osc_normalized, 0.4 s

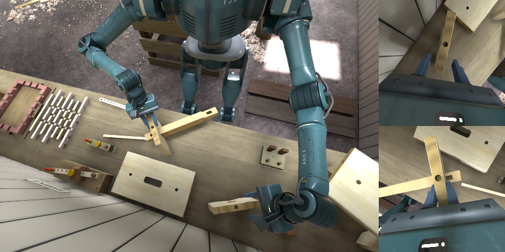R 440 -173 177, 36 24 -90, 56 -83 0, 22. L 657 233 214, 14 -39 -91, -93 -36 1, 52. Base. Camera 637 88 826, -31 -16 -94, -22 97 -9

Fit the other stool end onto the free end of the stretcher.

[0.000, 0.000, 0.000, 0.000, 0.000, 0.000, 0.99, 0.039, -0.095, -0.219, -0.003, -0.006, -0.001, 0.06, 0.000, 0.000, 0.000]
